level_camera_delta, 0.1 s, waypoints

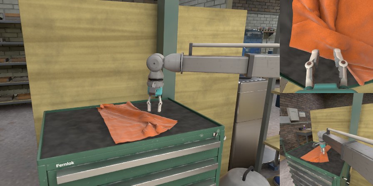R 61 285 837, -2 100 1, -99 -2 13, 29. Camera 1306, 0 25 97, 100 0 0

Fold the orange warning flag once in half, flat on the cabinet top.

R534499472500485498500
